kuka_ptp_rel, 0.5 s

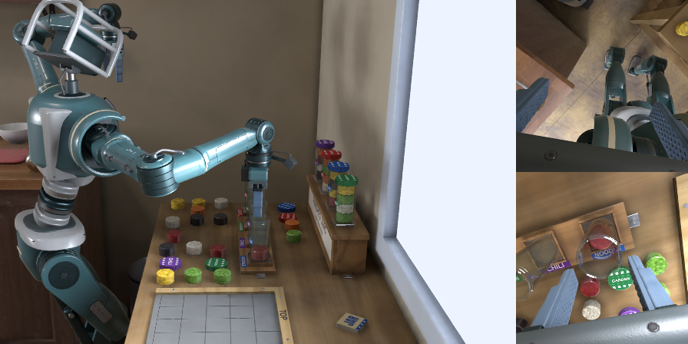R joints 113 91 -101 102 -88 101 -135, 361 -500 169, 1 1 -100, -55 -84 -1, 56. L joints 13 135 32 115 -28 102 -139, 241 257 414, 0 0 -100, 0 -100 0, 110. Torso joints 399. Base. Camera -446 -1796 761, 50 81 -31, 85 -52 2

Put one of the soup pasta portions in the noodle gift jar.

R: PTP_REL {A1 0.95, A2 15.66, A3 3.63, A4 15.83, A5 1.18, A6 6.52, A7 4.41}
L: PTP_REL {A1 -0.08, A2 0.03, A3 0.00, A4 -0.04, A5 -0.03, A6 -0.03, A7 -0.03}
